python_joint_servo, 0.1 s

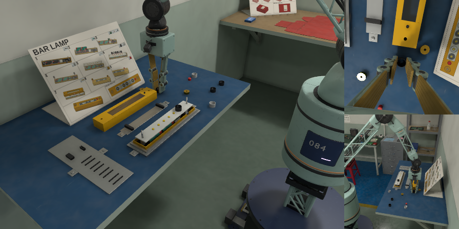R joints 73 40 113 -1 27 -72, 239 -680 811, -1 -1 -100, 0 -100 1, 25. Torso joints 47. Base. Camera 1061 3 1408, -66 -49 -58, -60 80 0
arm.servo_j([1.269, 0.696, 1.966, -0.019, 0.471, -1.250])
arm.gripper.move(0.025)
torso.move(0.047)
base.move(0.000, 0.000, 0.000)

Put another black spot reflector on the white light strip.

arm.servo_j([1.269, 0.694, 1.963, -0.019, 0.476, -1.249])
arm.gripper.move(0.016)
